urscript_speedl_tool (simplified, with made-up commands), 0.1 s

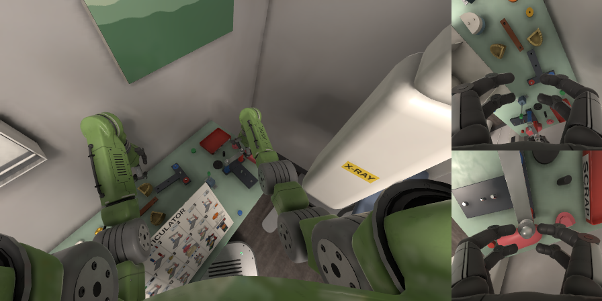R 106 757 515, 0 100 0, -49 0 87, 31, tips 18 -23 131, 18 23 130, -18 23 130, -18 -23 131. L -339 594 308, 0 100 0, -27 0 96, 37, tips 18 26 130, 18 -26 131, -18 -26 130, -18 26 130. Base. Head -7 56. Camera 1657, 0 83 56, 100 0 0

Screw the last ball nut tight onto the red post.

right: speedl(in_tool([0.000, 0.000, 0.000, 0.00, 0.00, 0.00]), a=5)
right: rq_move(200)
right: set_thumb([0.000, 0.038, 0.003])
right: set_index([0.000, -0.021, -0.001])
right: set_middle([0.000, -0.030, -0.001])
right: set_ring([0.000, 0.032, 0.002])
left: speedl(in_tool([0.000, 0.000, 0.000, 0.00, 0.00, 0.00]), a=5)
left: rq_move(181)
left: set_thumb([0.000, 0.000, 0.000])
left: set_index([0.000, 0.000, 0.000])
left: set_middle([0.000, 0.000, 0.000])
left: set_ring([0.000, 0.000, 0.000])
set_base([0.000, 0.000, 0.00])
set_head([0.00, 0.00])
